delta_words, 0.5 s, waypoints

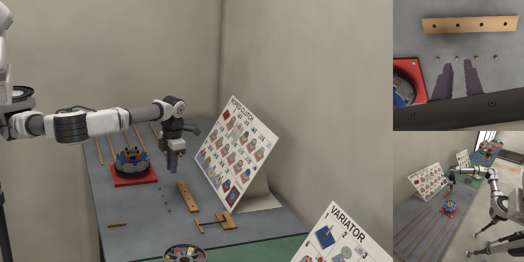R -65 791 1491, -2 100 0, 47 1 -88, 19. Base. Camera 903, 1 40 92, 100 -3 0

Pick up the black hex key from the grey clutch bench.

R right 122 down 60 near 150 tipnear 1 cw 11 tipright 1 B500500500
